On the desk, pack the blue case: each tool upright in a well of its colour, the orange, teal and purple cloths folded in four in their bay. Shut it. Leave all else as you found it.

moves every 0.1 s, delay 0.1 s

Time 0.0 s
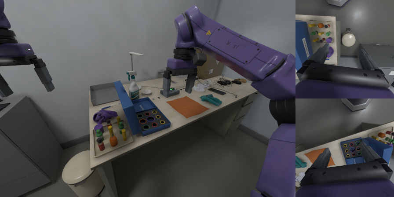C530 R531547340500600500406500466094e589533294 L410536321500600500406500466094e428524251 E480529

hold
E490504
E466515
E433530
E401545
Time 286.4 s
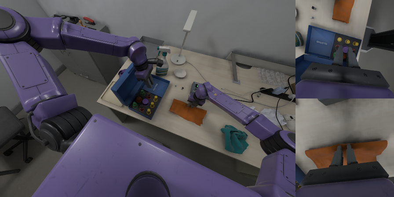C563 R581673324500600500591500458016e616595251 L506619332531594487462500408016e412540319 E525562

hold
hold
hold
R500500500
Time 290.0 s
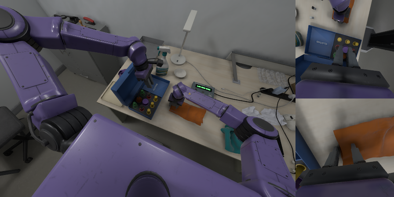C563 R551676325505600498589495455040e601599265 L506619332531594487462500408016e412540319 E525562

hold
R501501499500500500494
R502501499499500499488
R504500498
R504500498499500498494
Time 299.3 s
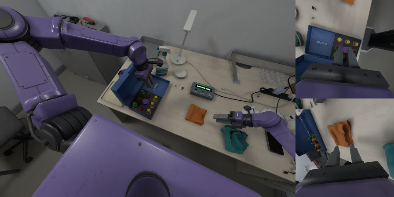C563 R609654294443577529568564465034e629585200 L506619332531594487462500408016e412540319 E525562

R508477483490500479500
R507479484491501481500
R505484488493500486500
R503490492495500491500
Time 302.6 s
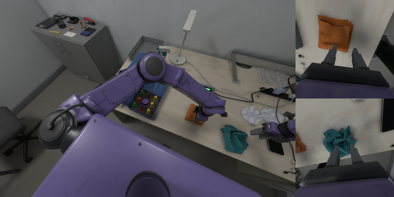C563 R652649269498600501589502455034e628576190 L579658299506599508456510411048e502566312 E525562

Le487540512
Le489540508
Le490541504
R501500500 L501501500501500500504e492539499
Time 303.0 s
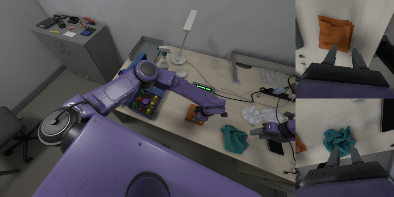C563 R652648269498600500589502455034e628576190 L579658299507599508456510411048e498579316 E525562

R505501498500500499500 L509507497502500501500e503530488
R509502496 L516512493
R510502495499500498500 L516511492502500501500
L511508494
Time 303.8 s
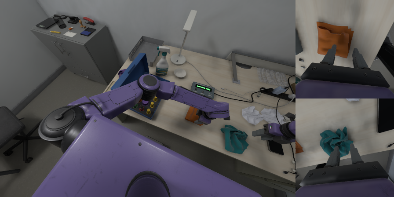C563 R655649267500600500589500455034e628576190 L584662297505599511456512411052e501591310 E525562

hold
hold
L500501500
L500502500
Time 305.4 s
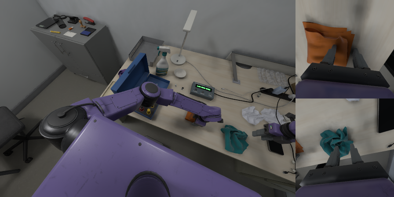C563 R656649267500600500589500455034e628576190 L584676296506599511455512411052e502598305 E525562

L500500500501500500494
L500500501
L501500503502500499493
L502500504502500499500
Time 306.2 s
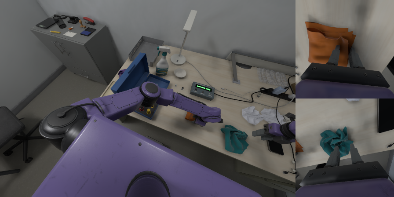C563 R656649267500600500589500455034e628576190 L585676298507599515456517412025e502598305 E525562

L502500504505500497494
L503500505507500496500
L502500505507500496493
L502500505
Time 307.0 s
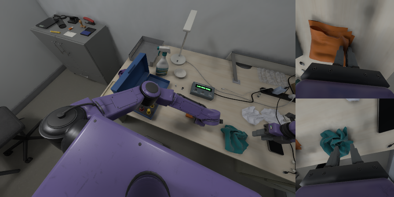C563 R656649267500600500589500455034e628576190 L586675301512596524457527414013e502597306 E525562

L500500501500500500494
L500500500500500500494
hold
hold
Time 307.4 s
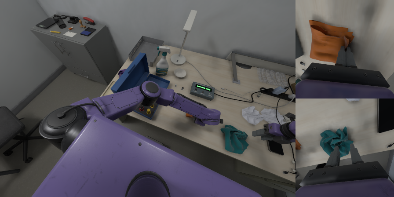C563 R656649267500600500589500455034e628576190 L587675301512596525457527414005e502597306 E525562

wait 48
L500499500
L500497500
L500492501
L500485503
L500479504500500500495
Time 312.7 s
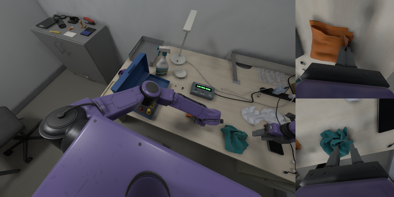C563 R656649267500600500589500455034e628576190 L587674301512596525457527414005e502596306 E525562

L500476504
L501476503
L501478503
L500483502
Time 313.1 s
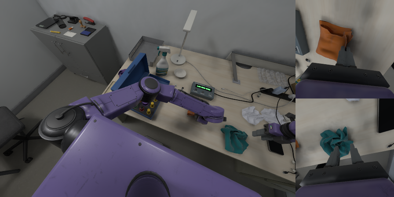C563 R656649267500600500589500455034e628576190 L587667302512596525457527414003e502592309 E525562

L500489502
hold
hold
L500499500
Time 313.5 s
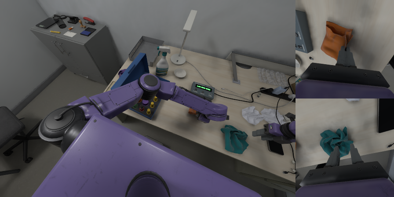C563 R656649267500600500589500455034e628576190 L587663303512596525457527414003e502590310 E525562

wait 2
L500498500
L500496501
L500489504501500499500
L500481507502500499500
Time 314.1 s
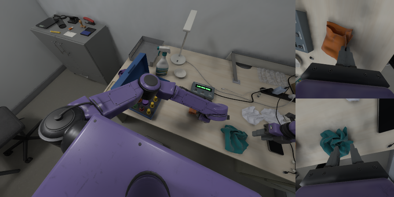C563 R656649267500600500589500455034e628576190 L587662303512596525457527414003e502589310 E525562

L500470510503500498500
L499463512504500498500
L497460515504498498500e491480513
L493461517504495498500
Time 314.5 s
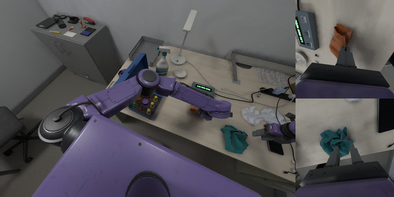C563 R656649267500600500589500455034e628576190 L587654305514595527457531415003e500585313 E525562

L487467520503491498500
L481473522503487498500
L476480524502483499500
L473483525501481499500
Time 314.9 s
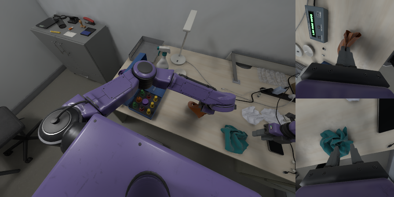C563 R656649267500600500589500455034e628576190 L584643312514594532465535413003e496579318 E525562

L472485525501480499500
L471485525501480498500
L471486525501480498500
L470488525501480499500
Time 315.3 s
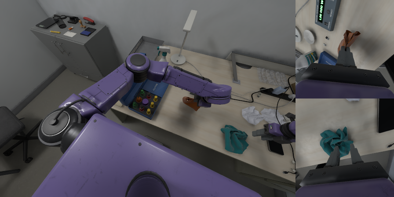C563 R656649267500600500589500455034e628576190 L575638320508593535485536408003e490575323 E525562

L471491526501480499500
L471494526500480500500
L471497526500480500500
L471498526499480500500
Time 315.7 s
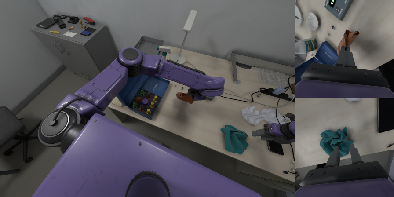C563 R656649267500600500589500455034e628576190 L566635328501593537506537407003e484572327 E525562

L471499526499480499500
L471500526499480499500
L471500526500480499500
L471500526500480500500
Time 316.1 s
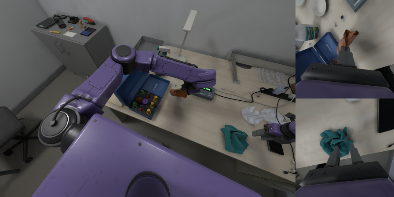C563 R656649267500600500589500455034e628576190 L556634336494593536527536411003e477572330 E525562

L472500526499480500500
L472500526499480499500e481504507
L471501526499480499500e480505507
L470502526500480499500e479505506
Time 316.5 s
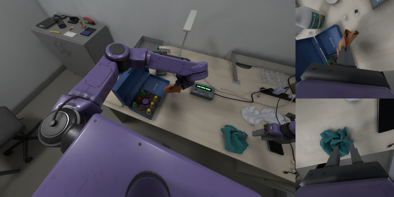C563 R656649267500600500589500455034e628576190 L547634345487594533547535419003e471572333 E525562

L468503527500480499500
L466506527499481499500
L464508528499481499500
L462509528499481499500
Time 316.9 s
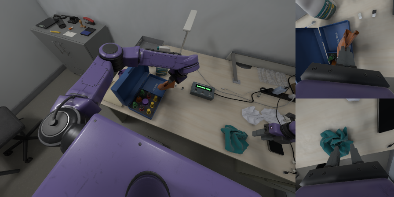C563 R656649267500600500589500455034e628576190 L537635354481594529564534431003e464573335 E525562

L462510528500481498500
L463510527500482498500
L467509524500484498500
L473507520500487499500
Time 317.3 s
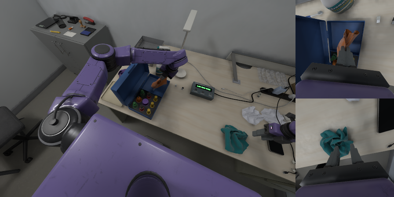C563 R656649267500600500589500455034e628576190 L525638363478595523578532446003e455575336 E525562

L482505513500491500500
L490503508500495500500
L495501504500497500500
hold
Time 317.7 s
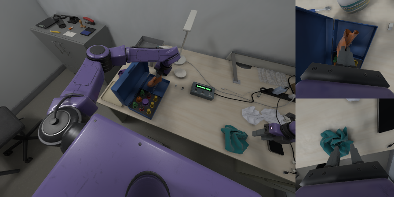C563 R656649267500600500589500455034e628576190 L518640368476595520584531455003e451576337 E525562

hold
hold
L498501500
L496502501
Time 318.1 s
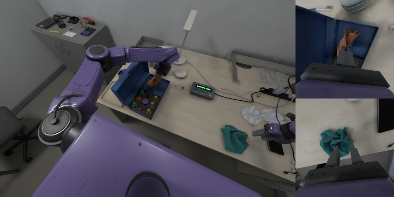C563 R656649267500600500589500455034e628576190 L518640369476595520585531456003e450577337 E525562

L491505504
L486509507
L482512510
L481513510
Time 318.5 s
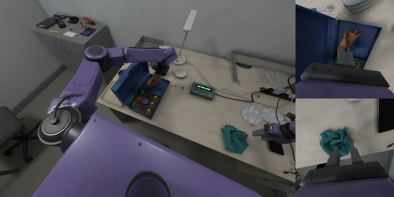C563 R656649267500600500589500455034e628576190 L515642370476595520585531456003e448577337 E525562

L488513507501500501500
L496512502502500503500
L507511497503500505500
L515510492503500506500
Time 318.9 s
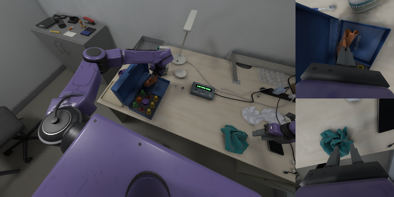C563 R656649267500600500589500455034e628576190 L511646372474594521584533457003e446579337 E525562

L520509490503500506500
L522509488503500505500
L523509488e526509496
L523510488
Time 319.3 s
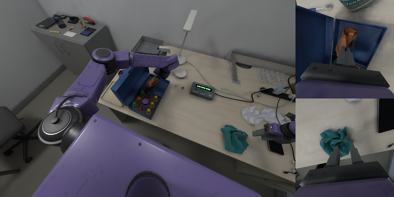C563 R656649267500600500589500455034e628576190 L517649369468592524582539458003e454580336 E525562

L523511488
L522513489
L518516491
L513520493
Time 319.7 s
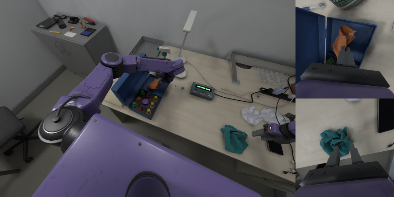C563 R656650267500600500589500455034e628576190 L525654365467591525581540458003e462584335 E525562

L507524496
L503526498
L502528499499500497500
L500529500498500495500
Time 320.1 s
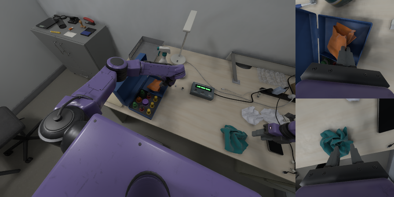C563 R656650267500600500589500455034e628576190 L527662364468591525581540458003e466588333 E525562

L500528500496500492500
L499526501495500491500
L499520501496500492500
L499514500497500494500
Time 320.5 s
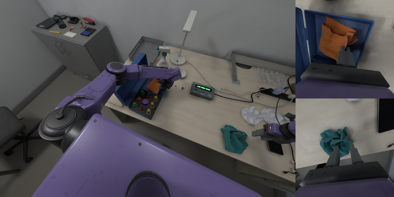C563 R656650267500600500589500455034e628576190 L527671364475595520584532456003e464594332 E525562

hold
hold
hold
hold
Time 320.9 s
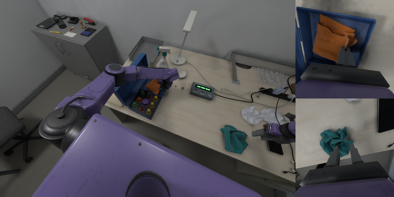C563 R656650267500600500589500455034e628576191 L527673364479596519585528456003e462596332 E525562

hold
hold
L501501500500500500510
L501502499500500500516
L502502499
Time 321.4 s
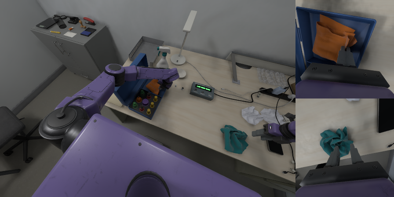C563 R656650267500600500589500455034e628576191 L527673364479596519585528456008e461596332 E525562

L502500499
L502500499
hold
hold
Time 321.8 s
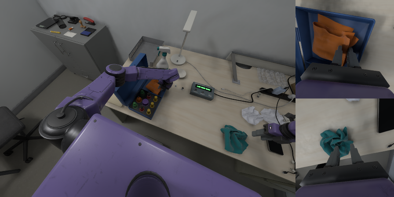C563 R656650267500600500589500455034e628576190 L528673364479596519585528456019e462596332 E525562

hold
L500498500
L500496499
L501491498
L503486497
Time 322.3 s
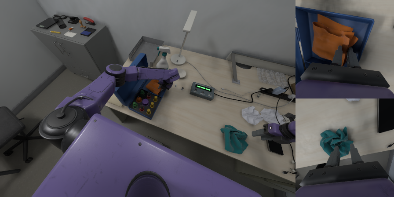C563 R656650267500600500589500455034e628576190 L528673363479596519585528456019e462596332 E525562

L504480496
L505476495
L505471494499500499500
L505466494498500497500
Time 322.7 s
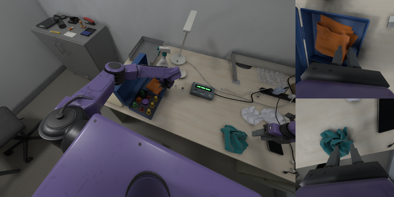C563 R656650267500600500589500455034e628576190 L529668362479596519585528456019e462593333 E525562

L504462493498500496500
L504459493497500495500
L504459492497500495500
L503462493497500495500e488488504
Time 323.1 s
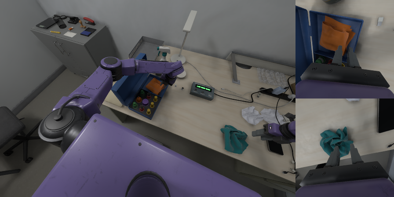C563 R656650267500600500589500455034e628576190 L531656360483597517586523455019e459588334 E525562

L503471495498500496500
L501482497
hold
hold
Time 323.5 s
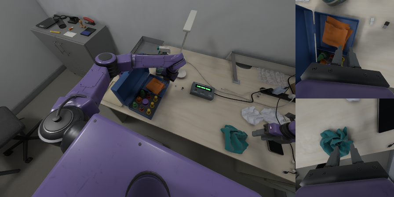C563 R656649267500600500589500455034e628576190 L532645358487598515587518455019e456584336 E525562

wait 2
R500500500
R501501501499500500500
R503505502496501502500
R506509504493502504496e503513519
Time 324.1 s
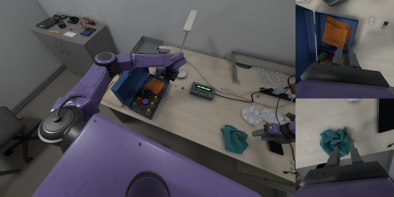C563 R656649267500600500589500455034e628576191 L532644358488598515587518455019e456583336 E525562

R509514506489503506500
R511518507486503508500
R513521509484504509500
R513522510483504509495 L500500500
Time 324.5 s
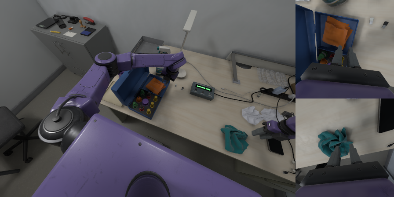C563 R658653269494599489588501453030e630581199 L532644358488598515587518455019e456583336 E525562

R513521510483504509500
R513520510484504509500
R512517509486504508500
R509513507488503506500
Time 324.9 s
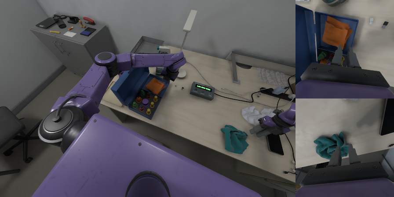C563 R663660272482594472586501449025e630587219 L532644358488598515587518455019e456583336 E525562

R506507504492502503500
R504503502
R502501501498500500500
R501500500
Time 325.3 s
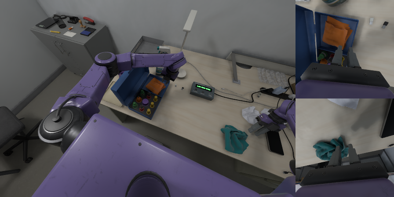C563 R665664274475589462584501446025e626590233 L532644358488598514587518455019e456583335 E525562

hold
hold
hold
R500501499
R499503498
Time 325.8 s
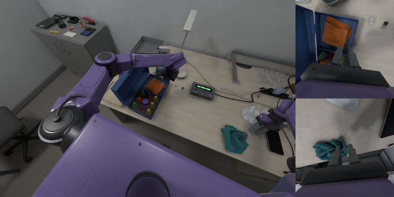C563 R665664274475589462584500446025e626590235 L532644358488598514587518455019e456583336 E525562

R498508496
R497512495
R496516493
R495518492
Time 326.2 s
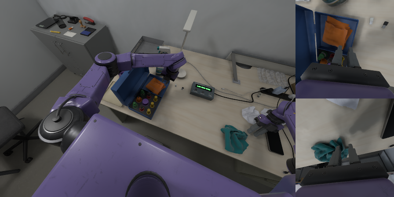C563 R665666273476589462584500446025e626591234 L532644358488598514587518455019e456583336 E525562

R496518491
R497517492
R498513493
R499509496
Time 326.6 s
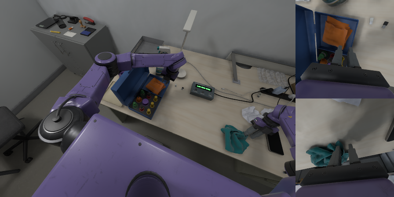C563 R664672270476589462584500446025e626594232 L532644358488598515587518455019e456583336 E525562

hold
hold
hold
hold
R499500500500500500493
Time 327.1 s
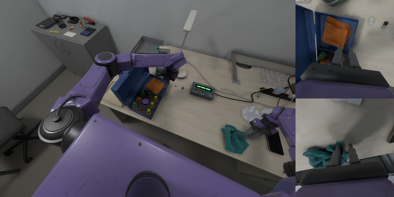C563 R663674269475589462584500446025e625595231 L532644358488598515587518455019e456583336 E525562

R497500501500500500487
R497500501
R496500502500500500496
R496500502
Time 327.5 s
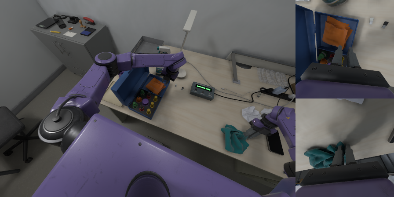C563 R663674270476589462584500446006e626594231 L532644358488598514587518455019e456583336 E525562

R496499502500500500495
R496499502
R497500502
R498500502
